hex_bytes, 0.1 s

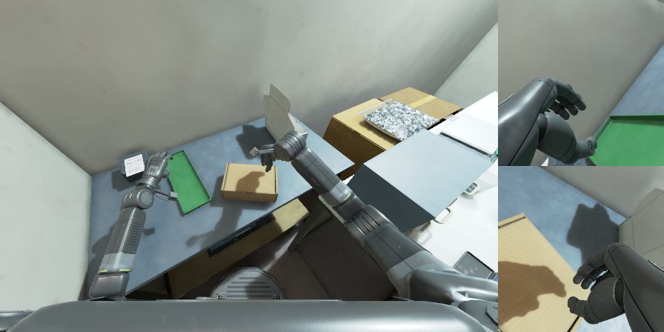R 71 531 444, -4 100 -5, -24 4 97, 19, tips 15 29 124, 21 63 125, 4 63 125, -13 63 122, -28 66 110. L -355 563 478, -9 70 71, -15 69 -70, 43, tips 15 -20 124, 21 -77 125, 4 -78 125, -12 -77 122, -27 -79 109. Base. Head 0 50. Camera 663, 0 77 64, 100 0 0

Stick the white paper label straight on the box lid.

79F8257EE7F07F77B6E0C80080080080080080080080080080080080080080080074B85A7E784D761758A3980177F7EF80084B7FC80082E7FC800800800800800800800800800800800
